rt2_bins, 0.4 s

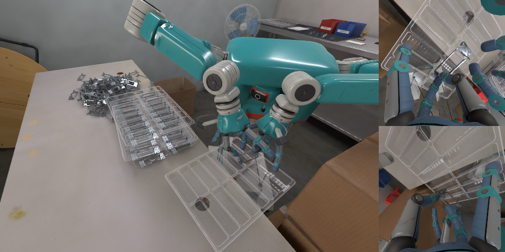R 466 -155 157, 18 37 -91, -80 60 8, 19, tips 0 -16 123, 93 0 112, 0 16 123, -96 0 108. L 431 -94 130, 11 -24 -96, 62 -74 26, 0, tips 0 3 123, 76 0 122, 0 -6 123, -76 0 122. Camera 832 -255 526, -77 -10 -63, -15 99 3

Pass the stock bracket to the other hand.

0 129 135 117 125 127 130 216 128 128 128 129 128 127 128 128 128 128 128 128 128 128 128 128 128 128 255 128 128 128 128 128 128 128 128 128 128 128 128
